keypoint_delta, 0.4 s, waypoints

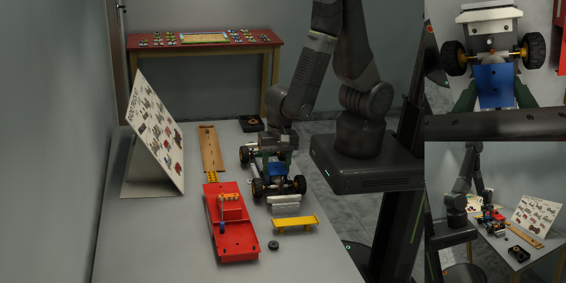R 191 698 1140, 0 100 0, -99 0 -12, 54. Base. Camera 776, 0 47 88, 100 0 0

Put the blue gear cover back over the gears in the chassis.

R501505501489500498509500500 B500500500
